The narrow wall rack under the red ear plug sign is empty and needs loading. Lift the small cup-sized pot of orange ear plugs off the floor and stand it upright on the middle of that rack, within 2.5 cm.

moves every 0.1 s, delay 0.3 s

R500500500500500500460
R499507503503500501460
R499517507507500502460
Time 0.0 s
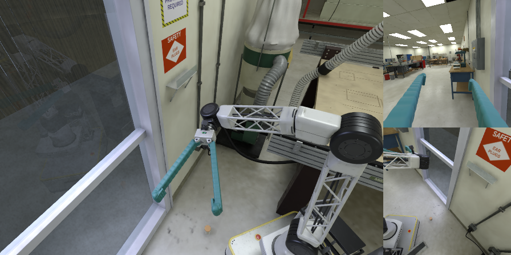C542 R495661332471517406407520532190e630611365

R498530512513500504500
R497541516518500505500
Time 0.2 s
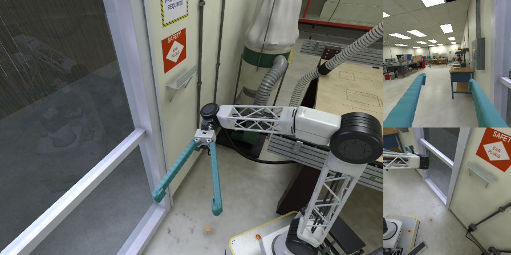C542 R494661332471517406407519532190e630611365

R496547519521500505500
R496549520522499505460
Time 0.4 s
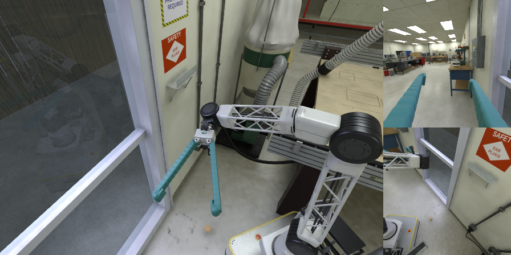C542 R494666334471522407407515533190e630612365

R496549520522499505460
R496549520522498505460
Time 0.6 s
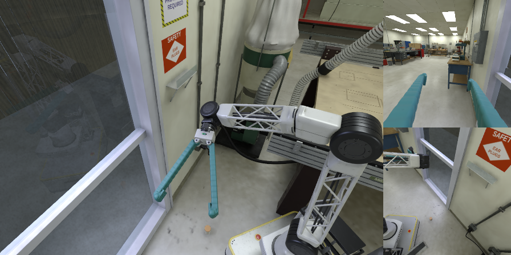C542 R493675338470533410406507534179e630611365

R497549520523498505460
R496550520523498505468
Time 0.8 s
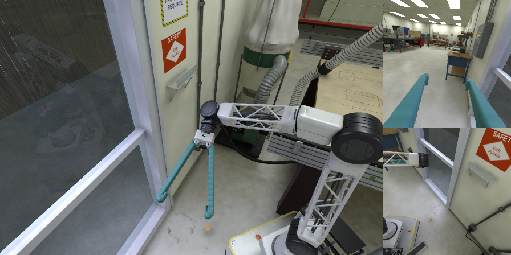C542 R492688343469547417406496533157e631611364

R496550520522497505500
R496550520522496504500
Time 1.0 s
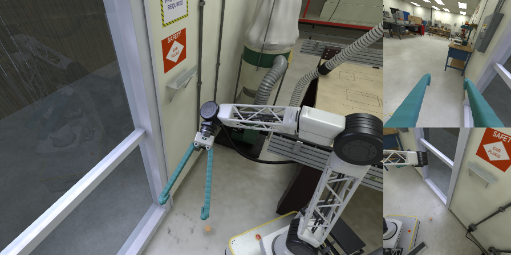C542 R492696347469555423405490530143e632611363

R496550521522496505500
R497551522522496505500
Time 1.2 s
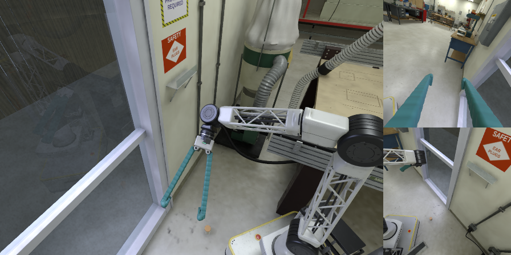C542 R491710352468567433405479525121e634611361

R498552523522495505500
R498554524521494505500
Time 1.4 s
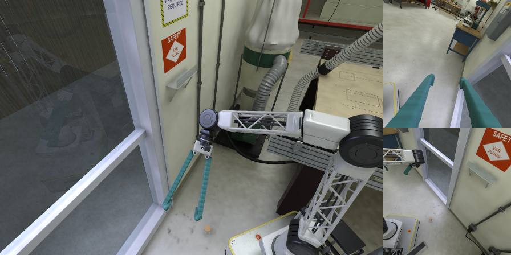C542 R490718355468574440405475519116e634611361

R499555525521494505500
R499557526521494505500
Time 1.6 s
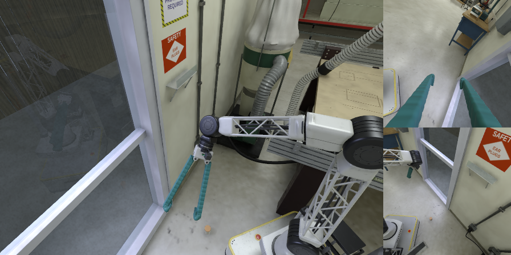C542 R489729360467580450406469512116e636611359

R499558527521494505500
R498560528520493505500
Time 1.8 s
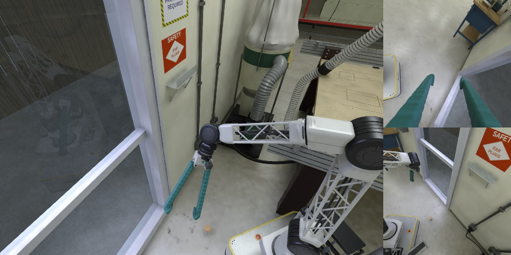C542 R489744367466586463407463499116e636611358

R497561527520492505500
R497563526519492505500
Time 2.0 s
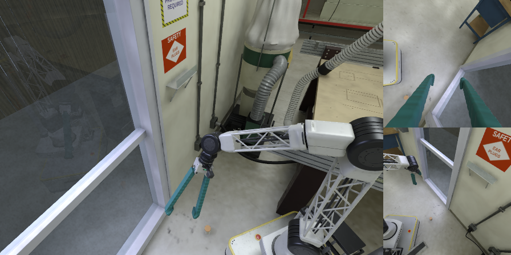C542 R488753371465589471408461492116e637611358

R498564525518492504500
R498564524517492504500
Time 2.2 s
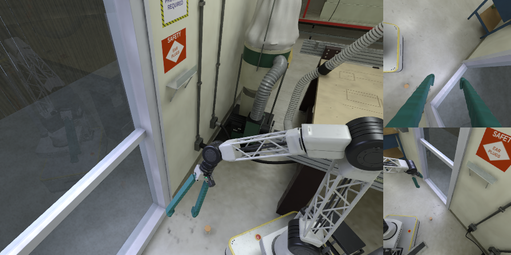C542 R488765377462591481411459481116e635611358

R498564524516492503500
R499564523515492502500
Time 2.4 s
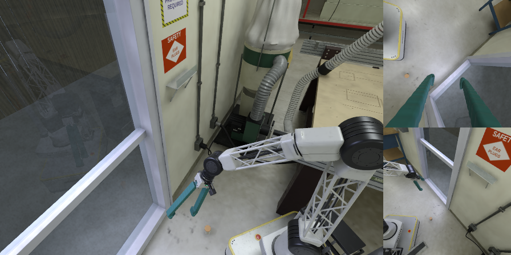C542 R487779382460591490414459470116e632611359

R499565523515492501500
R500565524514492500500
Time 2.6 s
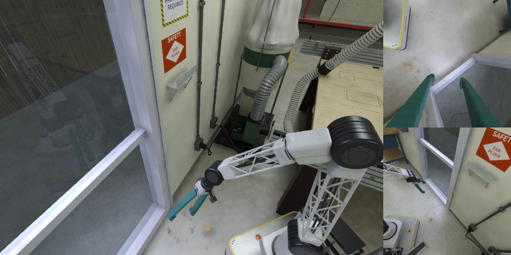C542 R486792388458591498417461460116e625612360

R501564524513492499500
R503562525512492498500
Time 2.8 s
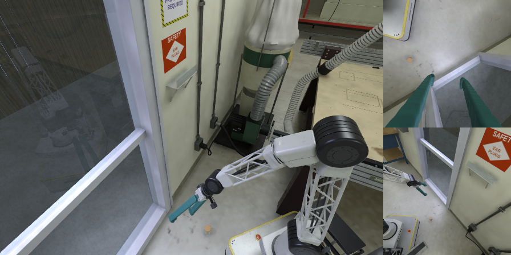C542 R486806392457590505421464450116e616613363

R505560526512492498500
R506557525511492497500
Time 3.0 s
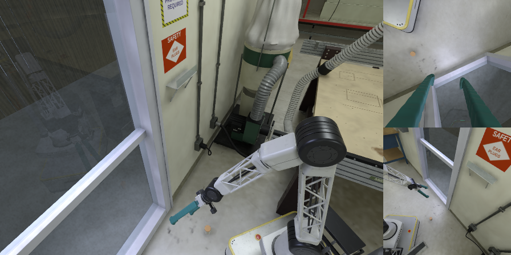C542 R485819397456589511424470442116e603616365

R505554523510491496500
R506553522509491496500
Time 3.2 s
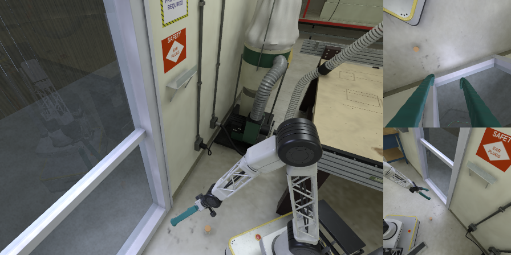C542 R486832402457589516428476435116e589621369

R506553521509491496500
R508554520508490495500
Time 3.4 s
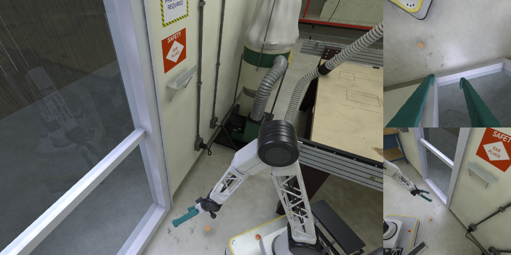C542 R487843407457588519432483429116e576627374

R509554520508489495500
R510555520507488495500
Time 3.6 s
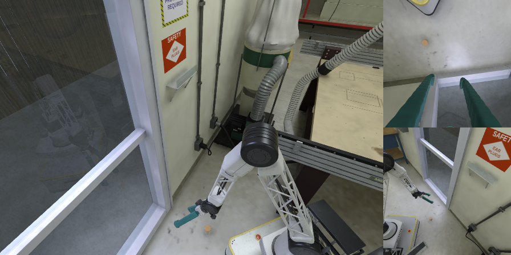C542 R488855412458588522437489423116e563634379

R513556519505487494500
R516556518504486494500
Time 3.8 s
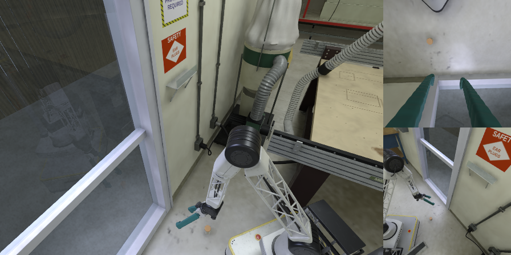C542 R490869417460589523445497417116e545648388

R520556517503485495500
R523557516502484496500
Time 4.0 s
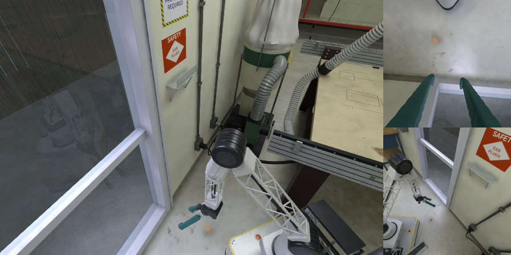C542 R492878420461589523451502413116e540653392

R528556514500484497500
R532554512499484497500
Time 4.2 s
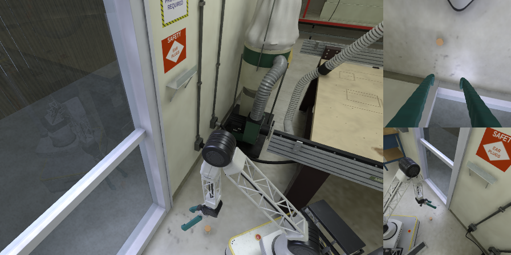C542 R497893425463590521464506407116e528670407

R534551509498484499500
R535550506497485500500
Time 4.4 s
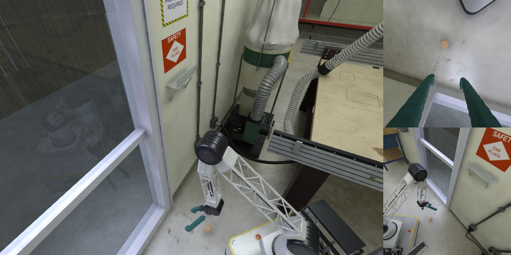C542 R501902427463591518473507404116e525676413

R533544503497488501500
R528537501498490502500
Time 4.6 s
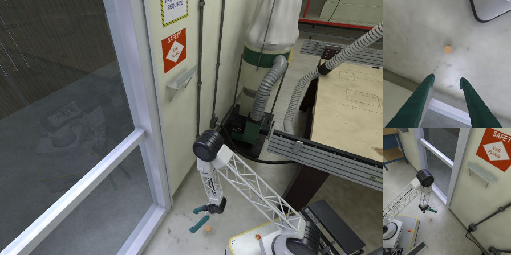C542 R508914429462592512485507401116e522689428

R521528500498493502500
R515521499498495502500
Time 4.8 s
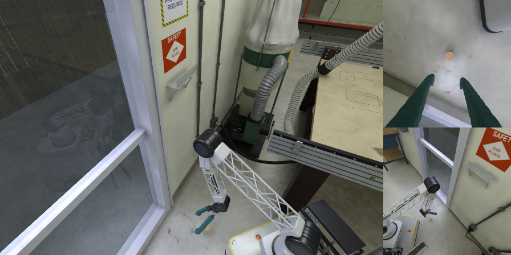C542 R515924431461592506495504400116e524702445

R509511499499497501500
hold
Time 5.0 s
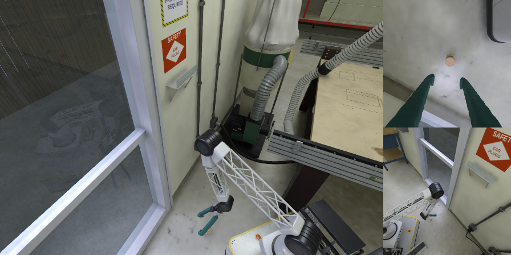C542 R521932431459591502502503400116e527714458

hold
R500500500
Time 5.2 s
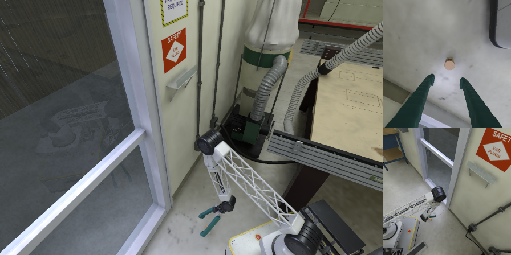C542 R523936430458591499505502400116e530722466

hold
R502504500500499500494
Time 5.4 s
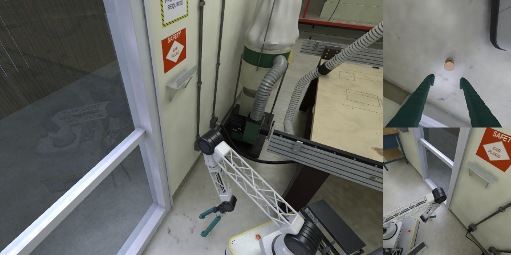C542 R524936430458591499506502400116e530723468

R508514498499497501500
R515525497498495502479
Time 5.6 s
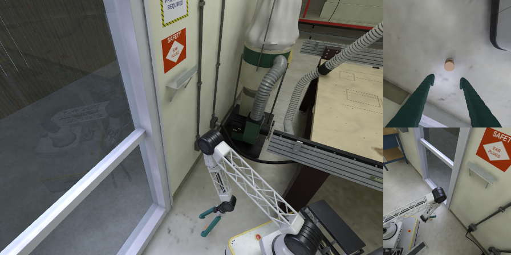C542 R524936430458591499506502400116e530723468

R518532498498494503500
R518532500498493504469
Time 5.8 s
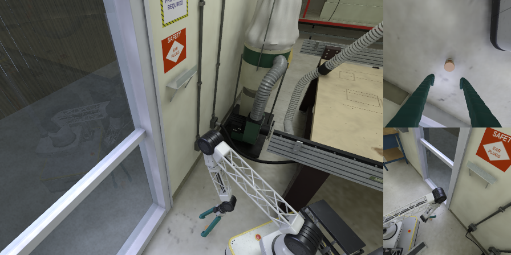C542 R524937430458591499507502400116e531724469

R516529501499494504500
R513523501499496503460
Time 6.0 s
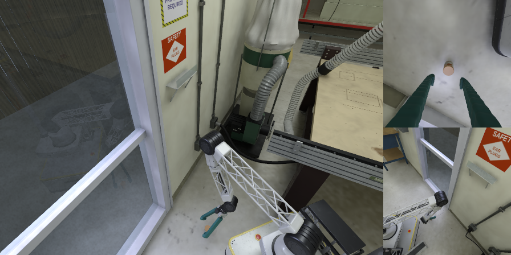C542 R528943430456590496511500401112e533732475

R509517501500497503460
R506511502500498502464
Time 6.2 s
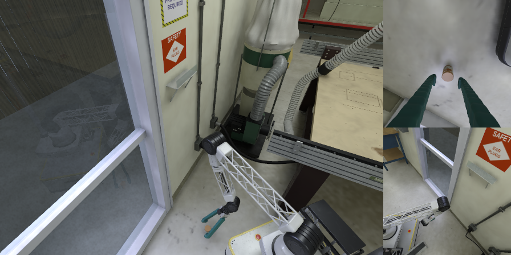C542 R532952430453588492517500401091e542747489

R503506500500499501500
R501501500
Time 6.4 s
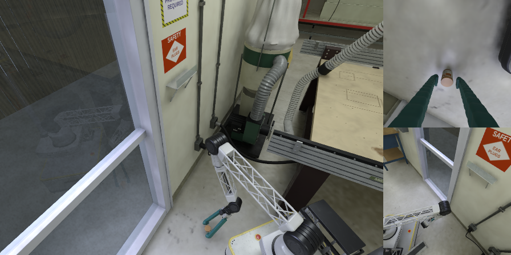C542 R534956430452587491519500402073e547754494

hold
hold
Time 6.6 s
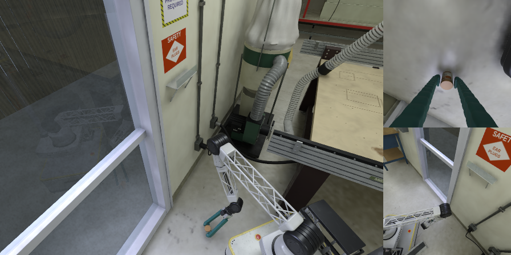C542 R535957430451586490520500402055e549756496

R500499500
R500494500e500494500
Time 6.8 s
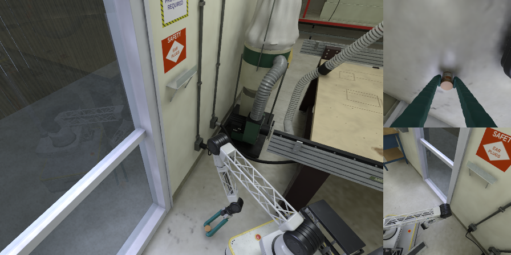C542 R535957430451586490520500402053e549756496

R500487500500500500490e500486500
R500479500e500478499
R500476500e500475499
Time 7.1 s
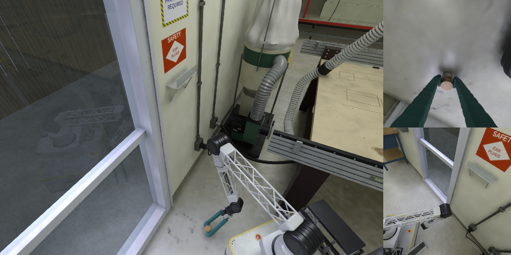C542 R535957430451587490520500402053e549756496

R500475500e500474499
R500479500e500479500
